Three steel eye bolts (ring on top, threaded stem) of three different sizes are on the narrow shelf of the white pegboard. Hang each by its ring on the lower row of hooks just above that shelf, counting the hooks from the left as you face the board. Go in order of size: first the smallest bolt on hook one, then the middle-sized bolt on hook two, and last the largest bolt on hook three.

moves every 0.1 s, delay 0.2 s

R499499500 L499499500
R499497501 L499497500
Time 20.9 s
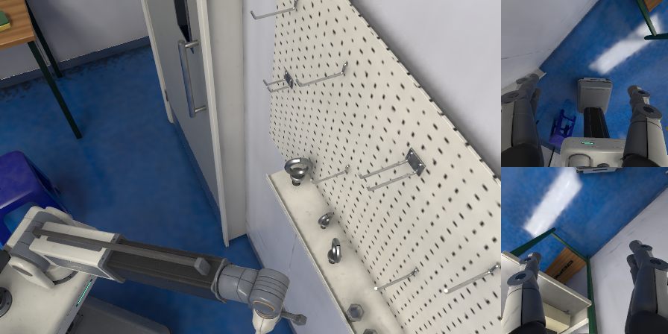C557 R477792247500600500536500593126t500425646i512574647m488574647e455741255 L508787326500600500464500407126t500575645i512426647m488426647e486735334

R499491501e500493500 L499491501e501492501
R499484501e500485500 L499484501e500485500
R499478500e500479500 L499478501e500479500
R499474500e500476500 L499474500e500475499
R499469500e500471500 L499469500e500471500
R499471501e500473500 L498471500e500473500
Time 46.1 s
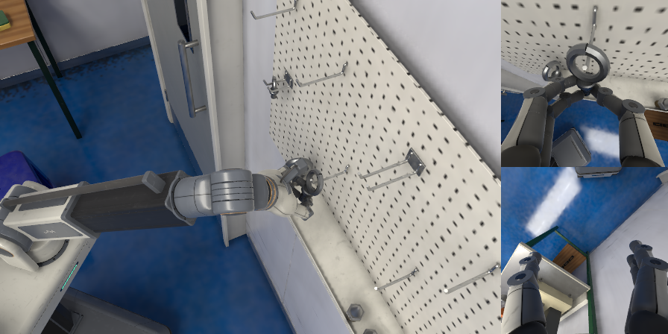C557 R477758247500600500536500593126t500425646i512574647m488574647e455706255 L525708368553575540550510414011t500516645i512482647m488492644e472676349

L506505504506500485500
L506504504506500485500
L507505503507500485500
L507505503506500486500
L504504502504500490500
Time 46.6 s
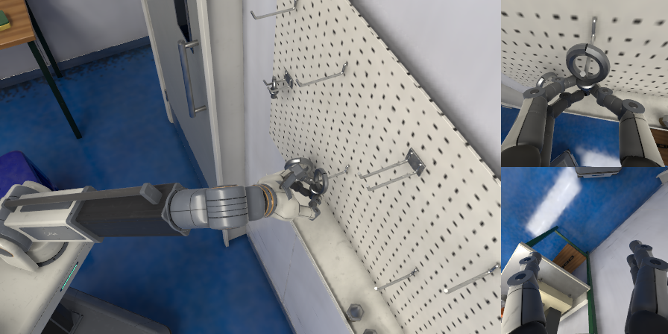C557 R477758247500600500536500593126t500425646i512574647m488574647e455706255 L529710370565562545552507415011t500516645i512482647m488492644e468687349

L501503502502500494500
L499501501
hold
hold
Lt500490496i500513495m500503498
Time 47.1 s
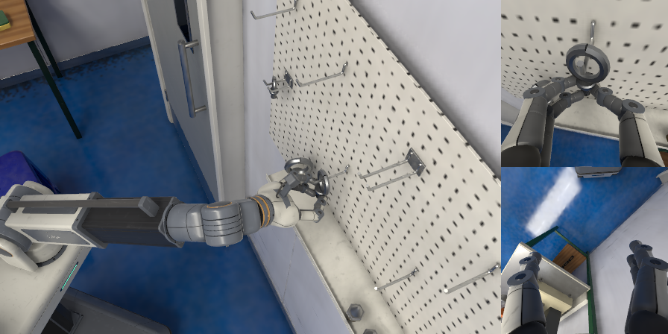C557 R477758247500600500536500593126t500425646i512574647m488574647e455706255 L532713371574546549553504415011t500516645i512482647m488492644e466697348

Lt500497499i500505499m500501500
Lt500501500i500499500m500499500
Lt500502500i500498500m500497500
Lt500503500i500497500m500496501
Lt500504500i500496500m500495501
Lt500513500i500489500m500483502
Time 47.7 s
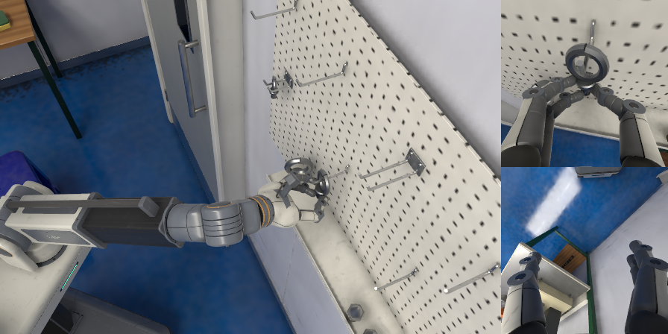C557 R477758247500600500536500593126t500425646i512574647m488574647e455706255 L532713371574546549553504415014t500518645i512480647m488492644e466697348

Lt500517500m500481502
Lt500512500
Lt500505500m500491501
Lt500499500m500495501
hold
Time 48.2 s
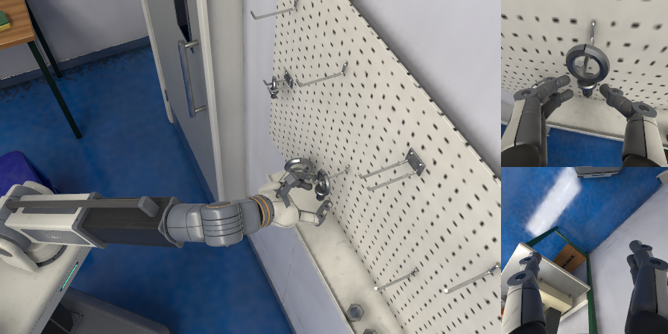C557 R477758247500600500536500593126t500425646i512574647m488574647e455706255 L532713371574546549553504415044t500533645i512470647m488474646e466697348

L498499500t500499500
L496500499
L492500496
L485500492
L479501488
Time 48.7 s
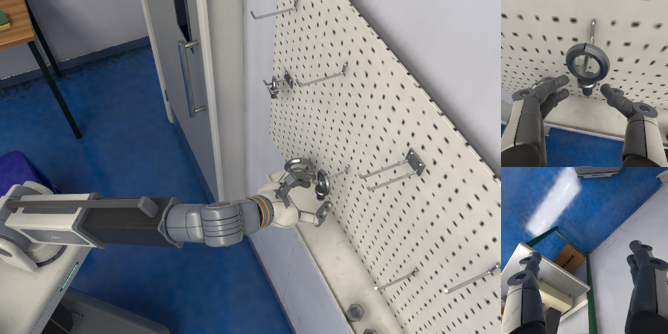C557 R477758247500600500536500593126t500425646i512574647m488574647e455706255 L532713371574546549553504415046t500533645i512469647m488469647e465697348

L474502486
L472502486
L476501488
L483500491
L491499496
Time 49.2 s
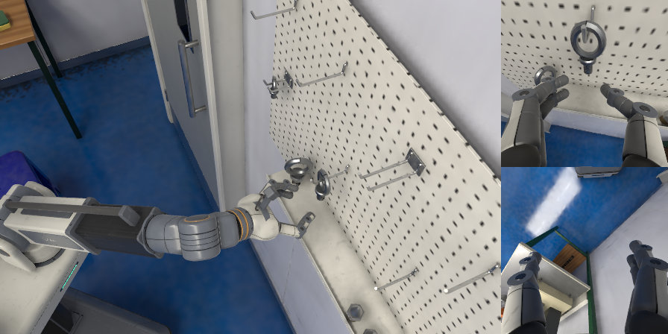C557 R477758247500600500536500593126t500425646i512574647m488574647e455706255 L521714365574546549553504415047t500533645i512469647m488469647e456699343

L496499499
hold
hold
L498503506501499499500t500501500i500499500m500499500
L498508512501498498500
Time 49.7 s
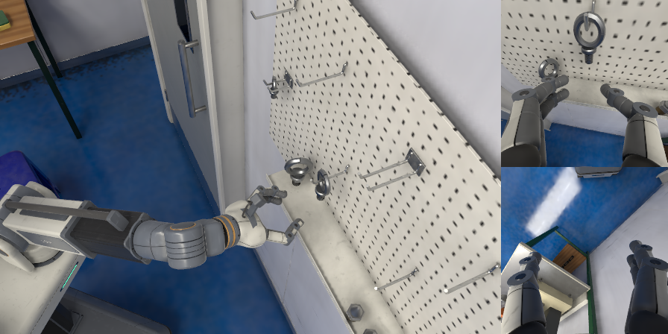C557 R477758247500600500536500593126t500425646i512574647m488574647e455706255 L517715363574546549553504415047t500533645i512469647m488469647e452699341

L498516521501498496500
L497523530502497495500m500499500
L496530539503496493500
L496533542504495492500
L496532540503496492500
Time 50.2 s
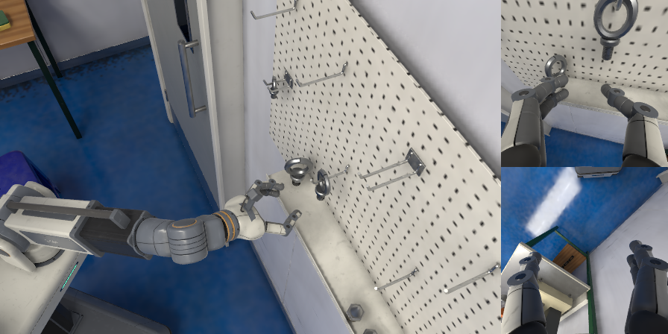C557 R477758247500600500536500593126t500425646i512574647m488574647e455706255 L517723373575540553557503418048t500533645i512468647m488468647e450708347

L497527534502497493500
L497519525502497495500
L498512517
L499505508501499499500
hold
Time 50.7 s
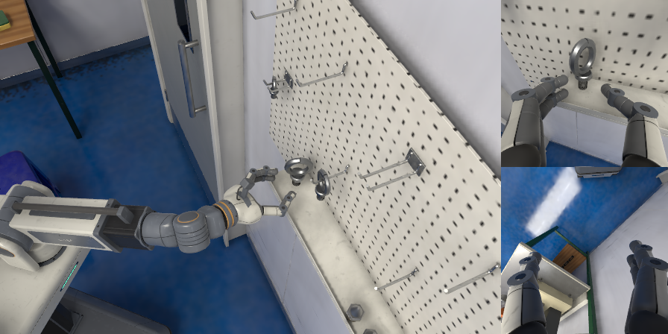C557 R477758247500600500536500593126t500425646i512574647m488574647e455706255 L516737390575528559562500421048t500533645i512468647m488468647e447727359

hold
hold
L502500503
L506502507
L511504511
L515506513
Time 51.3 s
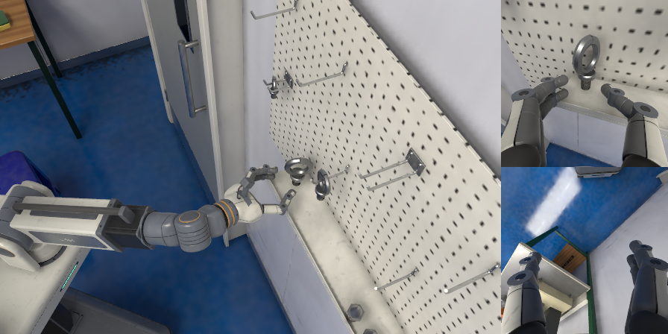C557 R477758247500600500536500593126t500425646i512574647m488574647e455706255 L516738392575528560562500422048t500533645i512468647m488468647e447729361

L514506512
L511505510
L506503506
L503501504
hold
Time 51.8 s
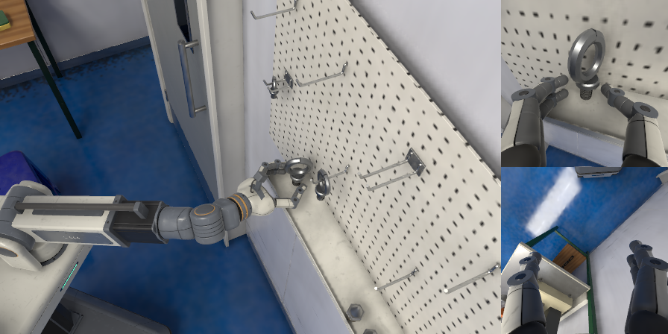C557 R477758247500600500536500593126t500425646i512574647m488574647e455706255 L523741397575528560562500422048t500533645i512468647m488468647e454732365

L499499501
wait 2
Lt500492500i500509500m500509500
Lt500488500i500513500m500512500
Lt500488500i500513500m500512500
Lt500488500i500513500m500513500
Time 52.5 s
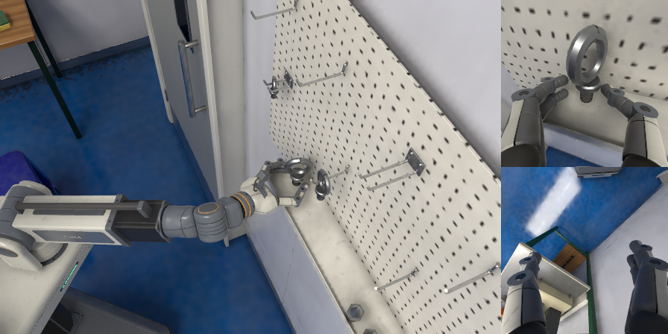C557 R477758247500600500536500593126t500425646i512574647m488574647e455706255 L525742398575528560562500422046t500532645i512469647m488469647e455732366

Lt500498499i500502499m500502499
Lt500493497i500507497m500504498
Lt500488494i500512494m500506496
Lt500486494i500513495m500509496
Lt500488496i500513496m500507498
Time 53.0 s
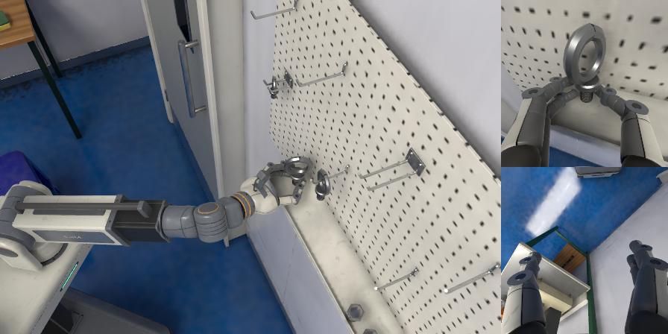C557 R477758247500600500536500593126t500425646i512574647m488574647e455706255 L525742398575528560562500422024t500522645i512479647m488482646e455732366

Lt500492498i500513496m500502500
L499496500t500490497i500514495m500504499
L499493500t500488496i500516495m500506499
L498491500m500506498
L498489500t500487495i500517494
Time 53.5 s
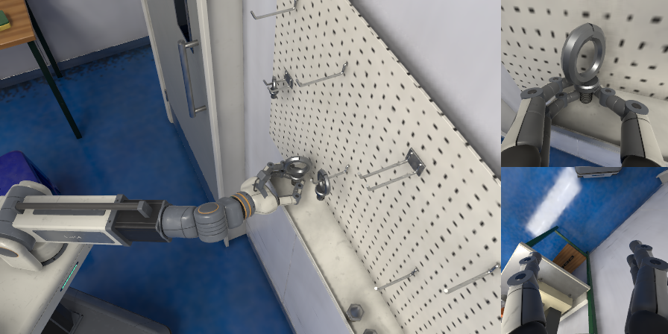C557 R477758247500600500536500593126t500425646i512574647m488574647e455706255 L525742398575528560562500422019t500519644i512479647m488487644e455732366

L498490500t500486495i500518494m500507497
Lt500483494i500519493m500508497
Lt500481492i500521492m500510496
Lt500480492i500522492m500511496
hold
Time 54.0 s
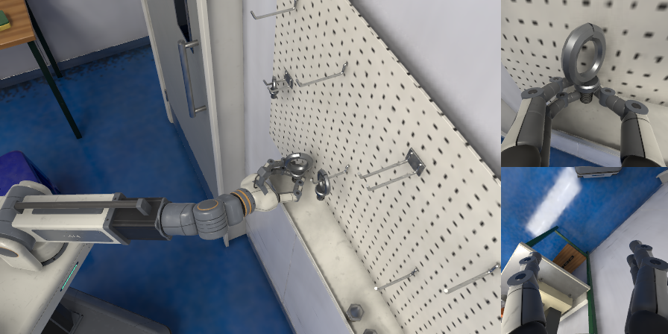C557 R477758247500600500536500593126t500425646i512574647m488574647e455706255 L525739398575528560562500422018t500519644i512480647m488488644e455729366

L497496499
L494493498
L490489493500501500500
L485487486500502500500
L482485476500505500500
L482483466500508500500t500481492m500512495
L486483459500510500500
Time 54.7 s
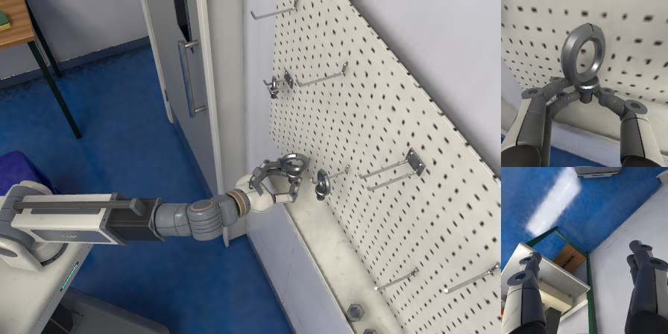C557 R477758247500600500536500593126t500425646i512574647m488574647e455706255 L522736396576528559561500421017t500518644i512479647m488488644e452727364

L493484455500512500500
L501484453500514501500
L509483453500515501500
L515482454501516500500
L518482454501516499500
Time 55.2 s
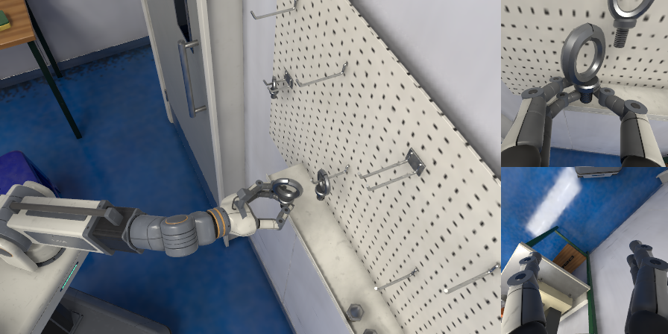C557 R477758247500600500536500593126t500425646i512574647m488574647e455706255 L517728374585529543545501411017t500518644i512480647m488488644e443721354

L519482454501516499500
L519482455501516499500
L519482455500516499500
L518482455500516499500
L518482455501516499500
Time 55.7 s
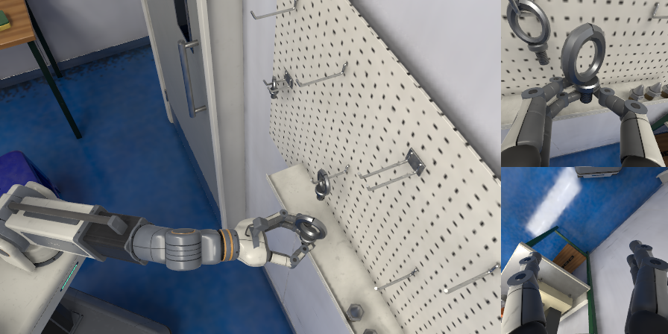C557 R477758247500600500536500593126t500425646i512574647m488574647e455706255 L527720349594528519519503402017t500518644i512480647m488488644e448714346

L518482454501516498500
L516483456501515497500t500482492m500513494
L512485461501514498500
L508488470500511498500
L505491480500507499500
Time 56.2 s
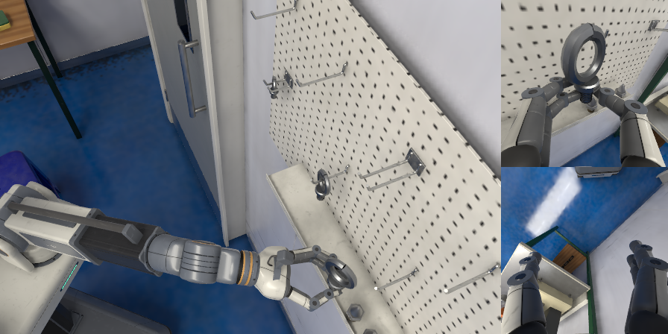C557 R477758247500600500536500593126t500425646i512574647m488574647e455706255 L536713326596526495493504400017t500518644i512480647m488488644e457707337

L502494489500504499500
hold
hold
L498498501
hold
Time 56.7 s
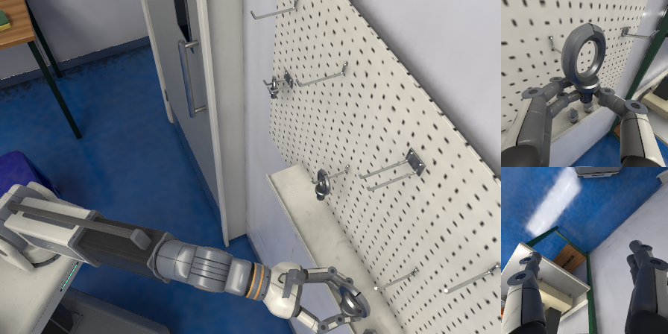C557 R477758247500600500536500593126t500425646i512574647m488574647e455706255 L540709313595524481480505402017t500518644i512480647m488488644e461704334

L501499502499501500500
L506500505
L512500509
L516500510
L517500510
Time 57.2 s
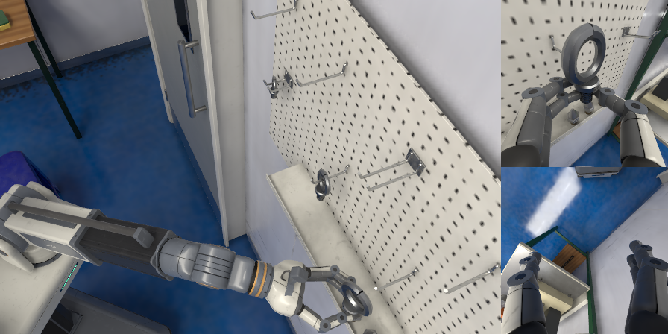C557 R477758247500600500536500593126t500425646i512574647m488574647e455706255 L542709314595524480479504402017t500518644i512480647m488488644e462705335

L515501509
L513501507
L512501506
L511503506
L509505506
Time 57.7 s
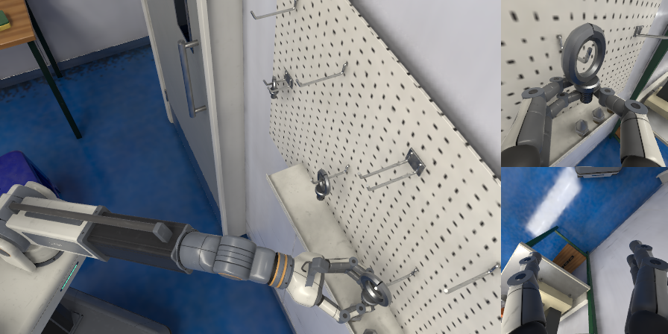C557 R477758247500600500536500593126t500425646i512574647m488574647e455706255 L551711319595524480479504402017t500518644i512480647m488488644e470706339

L507506505
L506506504500500499500
L504506503t500482493m500513493
L502505502
L500503501
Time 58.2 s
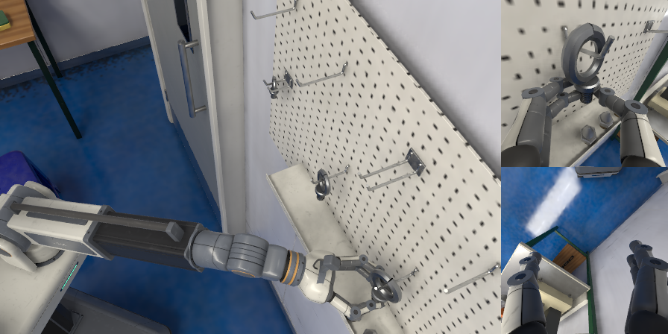C557 R477758247500600500536500593126t500425646i512574647m488574647e455706255 L556715321595524480479504402017t500518644i512480647m488488644e475709341

hold
hold
Lt500486495i500516495m500509496
Lt500495499i500506499m500503499
Lt500501500i500499500m500499500
L499499501t500502500i500498500m500498500
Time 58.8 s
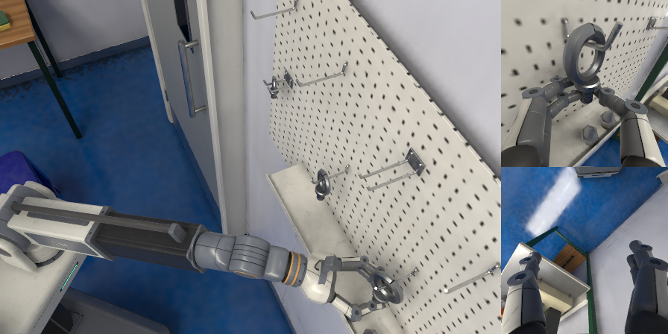C557 R477758247500600500536500593126t500425646i512574647m488574647e455706255 L557716321595524480479504402017t500519645i512480647m488489643e476711341

Lt500503499i500497499m500497500
Lt500504499i500496499m500496500
Lt500513500i500489499m500485502
Lt500514500m500484502
Lt500508501i500493500m500486502
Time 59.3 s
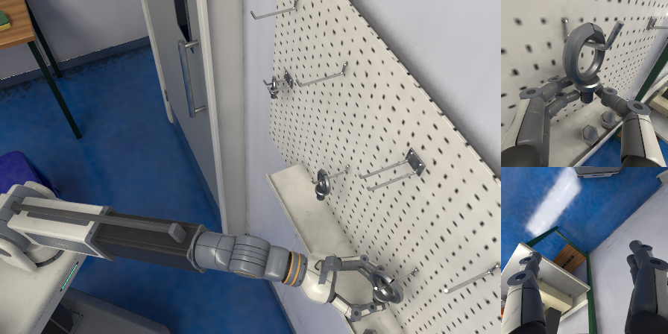C557 R477758247500600500536500593126t500425646i512574647m488574647e455706255 L557716321595524480479504402024t500523645i512477647m488486644e476711341

Lm500492501
L498499500m500496501
L495499501
L490499502
L482500502m500499500
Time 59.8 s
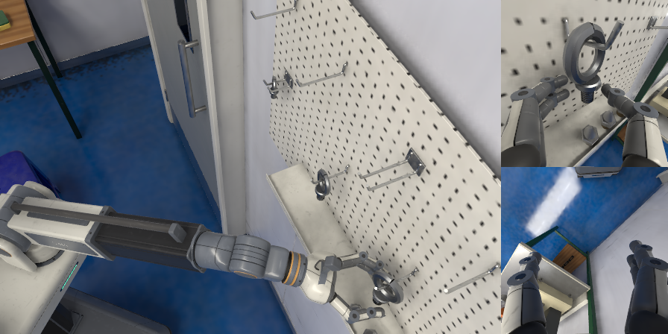C557 R477758247500600500536500593126t500425646i512574647m488574647e455706255 L557716321595524480479504402048t500534646i512468647m488469646e476711341

L474501502
L467501501
L462501499
L460501498
L461501498
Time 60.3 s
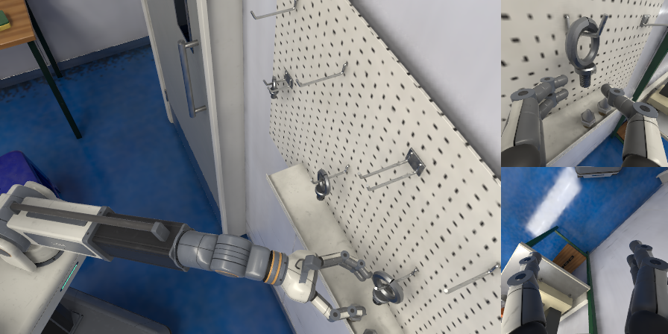C557 R477758247500600500536500593126t500425646i512574647m488574647e455706255 L547717322595523480479504402049t500534646i512468647m488468647e466712342

L469500499
L479500499
L490499500
hold
hold
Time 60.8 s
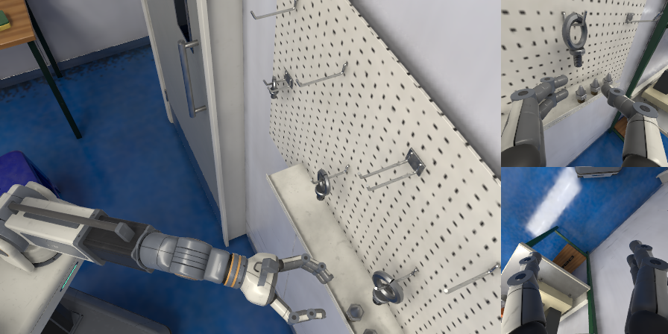C557 R477758247500600500536500593126t500425646i512574647m488574647e455706255 L530718321595523480479504402049t500534646i512468647m488468647e451714342

hold
hold
hold
hold
hold
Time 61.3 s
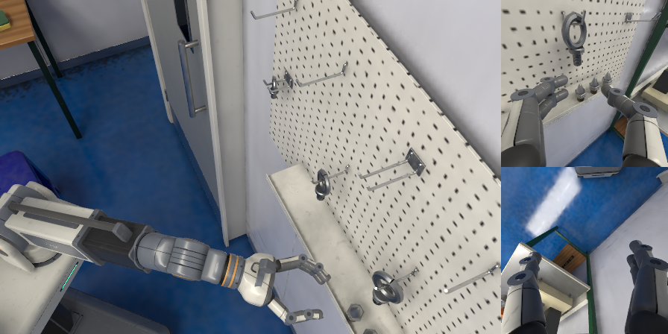C557 R477758247500600500536500593126t500425646i512574647m488574647e455706255 L529718321595524480479504402049t500534646i512468647m488468647e450714342

hold
hold
hold
hold
hold
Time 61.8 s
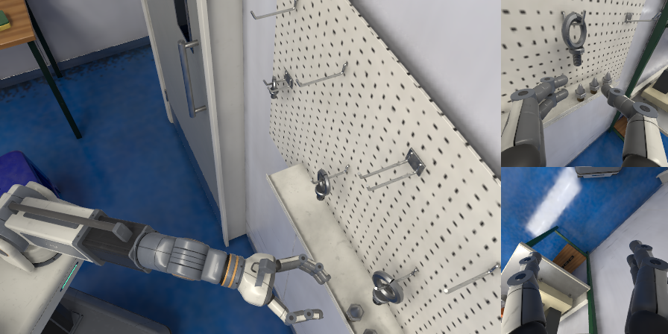C557 R477758247500600500536500593126t500425646i512574647m488574647e455706255 L529718321595524480479504402049t500534646i512468647m488468647e450714342

done
